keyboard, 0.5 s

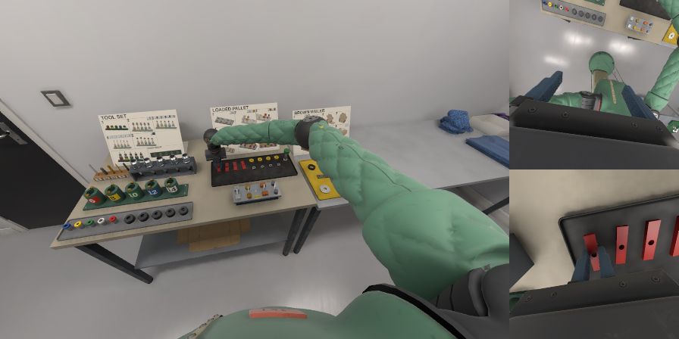R -213 713 727, 0 100 0, 97 0 24, 17. L -316 -129 224, 0 100 0, 98 0 17, 110. Base. Head -10 45. Camera 740, 0 71 70, 100 0 0

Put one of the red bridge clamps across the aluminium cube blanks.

R> d43 r45 s71 e1 x17 L> d1
